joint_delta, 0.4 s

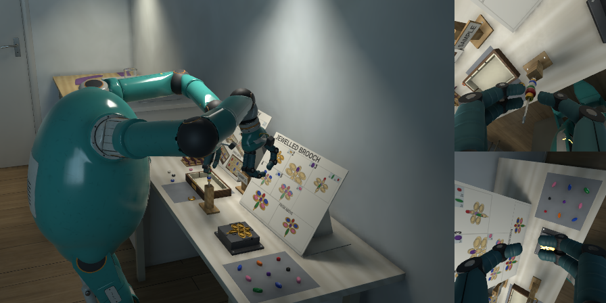R joints 83 95 -60 125 -90 83 34, 420 -336 269, 32 -7 -94, -90 -32 -29, 22, tips 0 -20 130, 12 19 131, -12 19 130. L joints 100 29 -81 99 -85 94 -40, 377 5 158, -1 20 -98, -64 -75 -15, 18, tips 0 19 130, 12 -15 131, -12 -17 131. Torso joints 483. Base. Camera -249 -1582 846, 38 86 -34, 92 -39 2

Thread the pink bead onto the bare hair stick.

R500500500500500500500501t500500500i500499500m500500500 L503501503500503503500503t500501500i500497500m500499500
